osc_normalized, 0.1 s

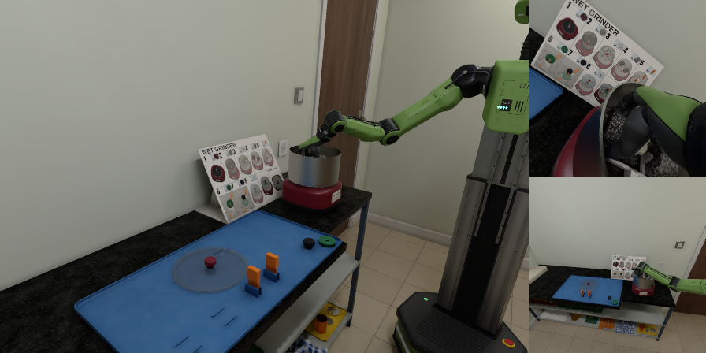R 532 -549 183, -2 1 -100, 18 -98 -1, 64, tips 15 6 125, 24 85 125, 6 85 126, -10 44 56. Base. Camera 1499 285 569, -63 -71 -33, -76 65 3

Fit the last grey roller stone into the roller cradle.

[0.001, 0.002, -0.005, 0.000, 0.000, 0.000, -0.02, -0.008, -0.071, 0.034, 0.005, 0.040, 0.015, 0.003, 0.038, 0.015, 0.000, 0.000, 0.000, 0.000, 0.000, 0.000]
